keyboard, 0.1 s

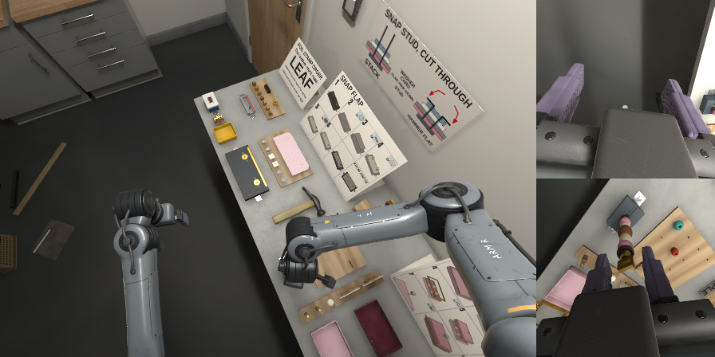R 74 835 28, 0 100 0, 21 0 98, 38. L -300 779 157, 0 100 0, 99 0 17, 94. Base. Camera 1043, 0 93 36, 100 0 0

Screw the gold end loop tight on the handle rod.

R> q12
